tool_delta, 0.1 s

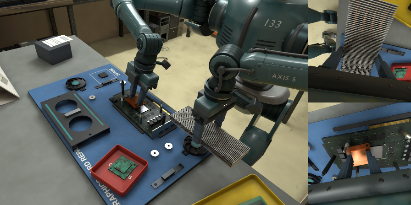R -38 498 639, -19 98 -1, 67 12 -74, 33. L 165 438 430, 0 100 0, -76 0 -65, 75. Base. Camera 544, 3 63 78, 100 -5 0

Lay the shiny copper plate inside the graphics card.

R500501494499502501467 L500500499500500500490
